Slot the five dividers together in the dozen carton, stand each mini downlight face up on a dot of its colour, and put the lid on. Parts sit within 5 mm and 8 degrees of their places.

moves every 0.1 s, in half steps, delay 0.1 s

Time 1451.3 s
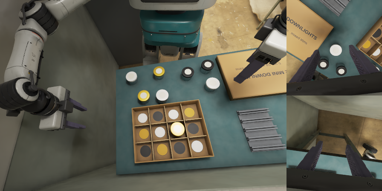C566 R416625279500600500491500600063e398566352 L567606310500600500436500423080e635546341

L492516506
L486532512
L478552518
L470570525e486500480
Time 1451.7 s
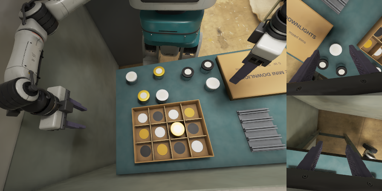C566 R416625279500600500491500600063e398566352 L564611312500600500436500423080e635546340

L466586529
L464592529
L470586525
L480574518
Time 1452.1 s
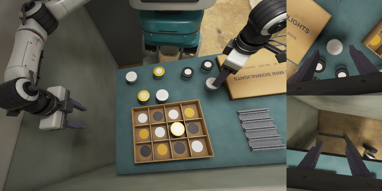C566 R416625279500600500491500600063e398566351 L557630318500600500436500423080e630547333

L488556510
L494538504
L498518500
L500506500
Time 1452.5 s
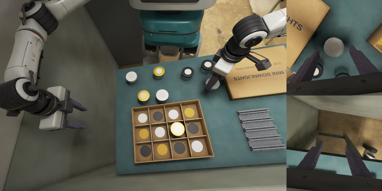C566 R416625279500600500491500600063e398566351 L555641320500600500436500423080e626551327

hold
hold
L504484496
L510466490
L518446486
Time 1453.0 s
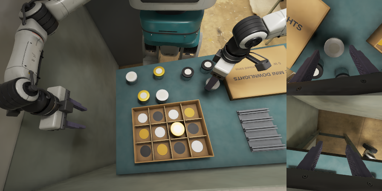C566 R416625279500600500491500600063e398566351 L555640320500600500436500423080e627551328

L524430480
L530414475
L532406473500500498500
L530412475e512482526
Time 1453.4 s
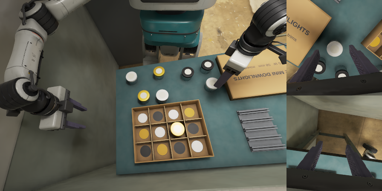C566 R416625279500600500491500600063e398566352 L560625315499600500436499423080e633550335

L526426480e508482520
L518444486
L512464490
L506482494
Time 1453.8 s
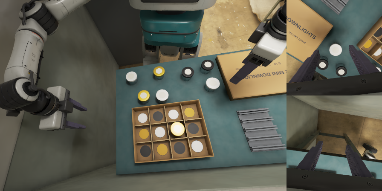C566 R416625279500600500491500600063e398566352 L566608311500600500436500423080e635547340

hold
hold
hold
L494516506
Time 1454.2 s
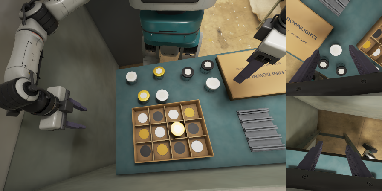C566 R416625279500600500491500600063e398566352 L566606310500600500436500423080e635546340

L486534512
L478554518
L470570525
L466586529e482504472
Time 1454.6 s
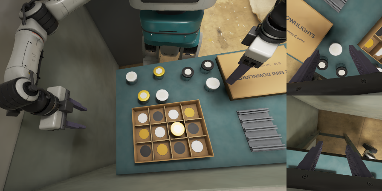C566 R416625279500600500491500600063e398566351 L563615313501600500436500423080e634547338

L466592529
L470586525
L478574518
L488556510
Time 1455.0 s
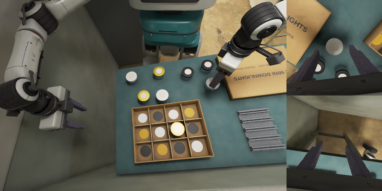C566 R416625279500600500491500600063e398566351 L556634319501600500436501423080e629549331

L494538504
L498520502
hold
hold
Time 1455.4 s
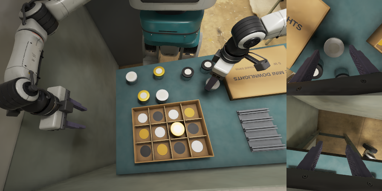C566 R416625279500600500491500600063e398566351 L555641320500600500436500423080e626552327

hold
L506484494
L512466490e514486520
L518446486
L522430482
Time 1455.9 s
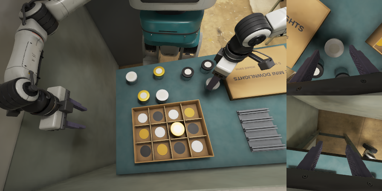C566 R416625279500600500491500600063e398566351 L556637319500600500436500423080e628551329

L528414476
L532406473
L530412475
L526426480e508484520
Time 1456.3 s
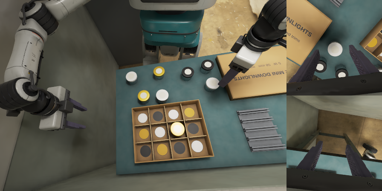C566 R416625279500600500491500600063e398566351 L562619314500600500436500423080e634549337

L518446484
L512464490
L506482494
hold
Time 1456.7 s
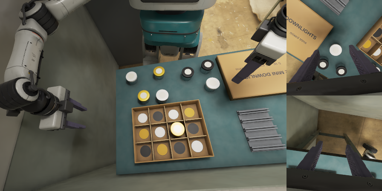C566 R416625279500600500491500600063e398566352 L566607311500600500436500423080e635546340

L500500500
hold
L500502502
L494514504
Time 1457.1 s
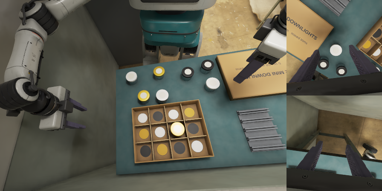C566 R416625279500600500491500600063e398566352 L566606310500600500436500423080e635546340

L486532510
L478554518
L470570525
L466584529e482504472
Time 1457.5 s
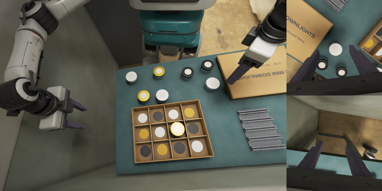C566 R416625279500600500491500600063e398566351 L563615313501600500436500423080e634547338

L464592529e475504464
L470586525500500502500e475510464
L478574518e481514470
L488556510
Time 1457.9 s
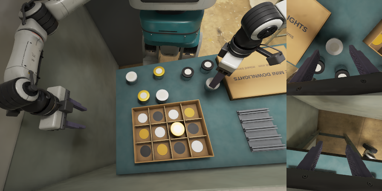C566 R416625279500600500491500600063e398566351 L556634319501600500436500423080e629548331

L494538506
L498520502
hold
hold
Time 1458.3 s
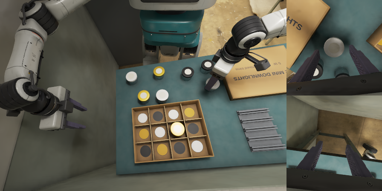C566 R416625279500600500491500600063e398566351 L555641320500600500436500423080e626551327

hold
hold
L506484494
L512466490
L518448486
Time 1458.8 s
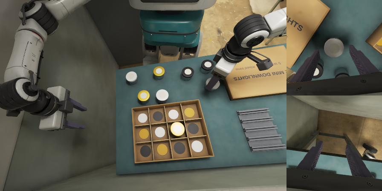C566 R416625279500600500491500600063e398566352 L556638319500600500436500423080e627551328

L522430482
L528414476
L532406473e521482536
L530412475
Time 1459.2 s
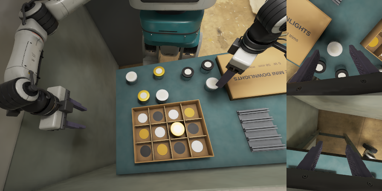C566 R416625279500600500491500600063e398566352 L561622315499600500436499423080e632549335

L526424480
L520446486
L512464490
L506482494
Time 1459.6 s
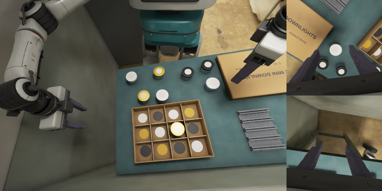C566 R416625279500600500491500600063e398566352 L566607311499600500436499423080e635547340

hold
hold
hold
L494516506
L486534512
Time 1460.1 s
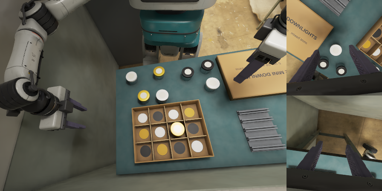C566 R416625279500600500491500600063e398566352 L566606310500600500436500423080e635546340

L478554518
L470570523e486500480
L466584529e480500472
L464590529e475506464
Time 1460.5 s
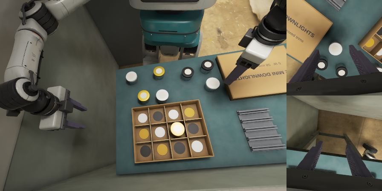C566 R416625279500600500491500600063e398566352 L562617314500600500436500423080e633547337

L470586525
L480574518
L488556510
L494540504
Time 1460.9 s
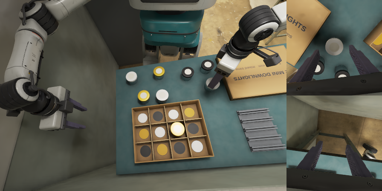C566 R416625279500600500491500600063e398566351 L556635319500600500436500423080e628549329

L498520502
hold
hold
hold
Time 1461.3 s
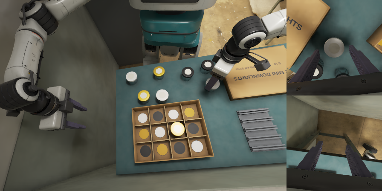C566 R416625279500600500491500600063e398566351 L555641320500600500436500423080e626551327

hold
L504486494
L510468490
L518446486
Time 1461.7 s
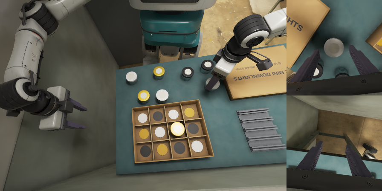C566 R416625279500600500491500600063e398566351 L555639319500600500436500423080e627551328

L524428482e525482536
L530414475
L532406473
L530414475
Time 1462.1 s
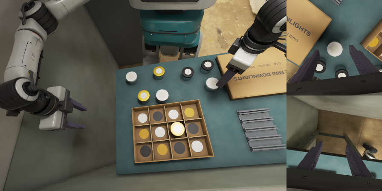C566 R416625279500600500491500600063e398566351 L561622315499600500436499423080e632548336

L526426480
L520444486
L512464490
L506482494
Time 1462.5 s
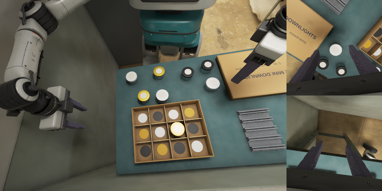C566 R416625279500600500491500600063e398566352 L566607311499600500436499423080e635547340

hold
hold
hold
L494516504e496494498
L486534510
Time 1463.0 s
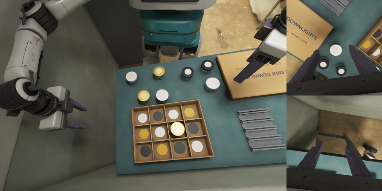C566 R416625279500600500491500600063e398566352 L566606310500600500436500423080e635547340

L478552518
L470570525
L466586529
L465592531e473504464
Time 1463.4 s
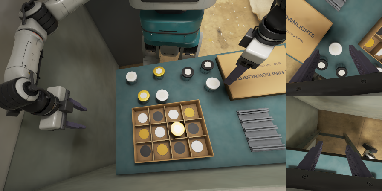C566 R416625279500600500491500600063e398566352 L562617314500600500436500423080e633547337

L470586525
L478572516
L488556510
L494538506
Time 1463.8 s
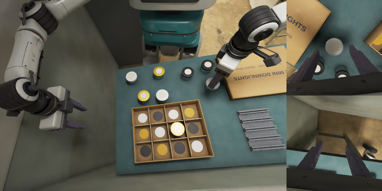C566 R416625279500600500491500600063e398566352 L556635319500600500436500423080e627549329

L498520502
hold
hold
hold
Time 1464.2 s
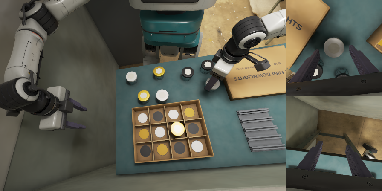C566 R416625279500600500491500600063e398566351 L555641320500600500436500423080e626551327

hold
L506484496
L512468492
L518448486
L524430480e521482534
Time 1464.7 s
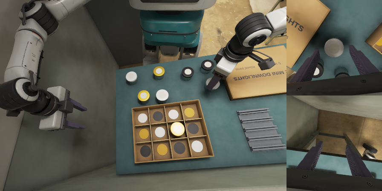C566 R416625279500600500491500600063e398566351 L556637319500600500436500423080e628550329

L528414476
L532406473
L530412475
L526424480
